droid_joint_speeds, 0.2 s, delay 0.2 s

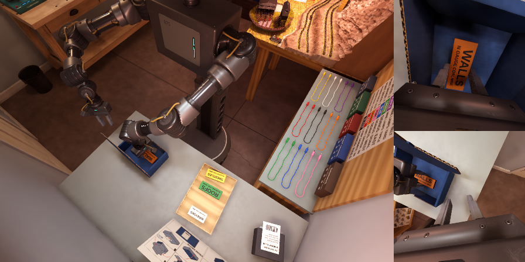R joints 73 39 -86 99 -68 -14 -71, 546 -203 181, 17 26 -95, 60 -79 -11, 36. L joints 69 -6 -110 55 -64 -8 62, 517 13 26, 0 0 -100, 100 0 0, 45. Torso joints 927. Base. Camera 663 536 1088, -36 -32 -88, -63 78 -3

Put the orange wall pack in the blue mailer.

[0.00, 0.01, 0.00, 0.00, 0.00, 0.00, -0.01, 0.67, 0.00, -0.01, 0.00, -0.01, 0.00, 0.00, 0.00, 0.49, 0.000, 0.000, 0.000, 0.00]
